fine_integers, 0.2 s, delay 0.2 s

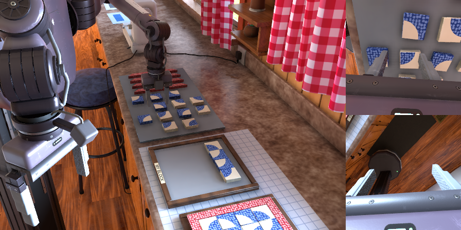R 468 -335 361, 0 0 -100, 0 -100 0, 110. L 223 429 70, 1 0 -100, 75 66 0, 60. Base. Camera 826 -625 762, -39 76 -53, 90 44 -2
46772,-33483,36106,-31410,-3,36,11000,22266,42883,6962,12923,28552,-32,5958,0,0,0

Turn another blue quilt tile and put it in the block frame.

46784,-33526,36089,-31414,-2,42,11000,13129,46897,6225,12922,28587,-4,5958,-10,7,-3
